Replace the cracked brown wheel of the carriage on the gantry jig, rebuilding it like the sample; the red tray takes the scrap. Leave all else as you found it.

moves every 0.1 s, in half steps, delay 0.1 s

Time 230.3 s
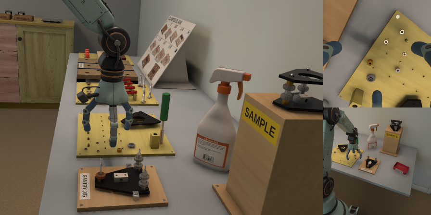C521 R470594451500600500471500596110t500435646i554531647m446531646e408475431

R503484432500492500500t500507500i489494500m511494500
R501484430498492500500t500508500i490494500m510494500
R501484432498492502500t500508500i490494500m510494500
R503484432498490502500t500508500i490494500m510494500
R505484430498490500500t500508500i490494500m510494500
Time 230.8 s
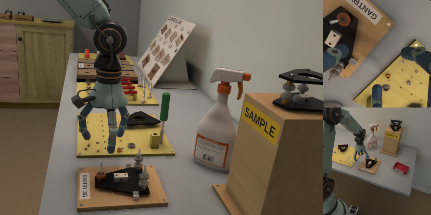C521 R470590432500600500463500593082t500445647i540523647m460523647e405472425

R503484430500492500500t500508500i489494500m510494500
R501486432500492500500t500512500i489494500m510494500
R501500440498492500500t500512500i489494500m510494500
R502524456498494500500t500512500i491495500m509495500
R503538474t500512500i495497500m505498500
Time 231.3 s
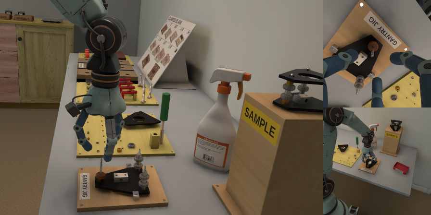C521 R471588414500600500456500590049t500461647i525515647m475514647e404471420

R500536490t500512500i497498500m504498500
R498524498t500501499i497498499m502499499
Rt500503498i493496497m507495497
Rt500501500i498499500m501499500
Rt500507499i495497498m505497498
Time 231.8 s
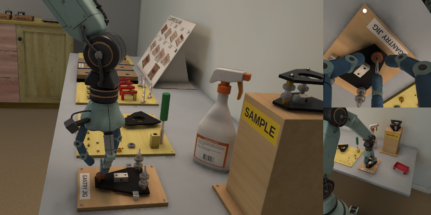C521 R471594412500600500455500589031t500471645i518510645m482511645e408474419

Rt500509498i493496497m507496497
Rt500503501i503502501m498502501
R500508500t500499501i501501501m499501501
R500518500t500498502i507504503m494504503
R500526500
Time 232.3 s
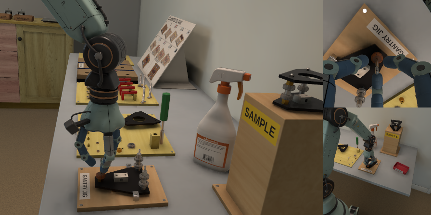C521 R471596412500600500455500589026t500476646i517510646m483510645e408474419

R502528500
R500526500
R500522500
R500512500
R500504500
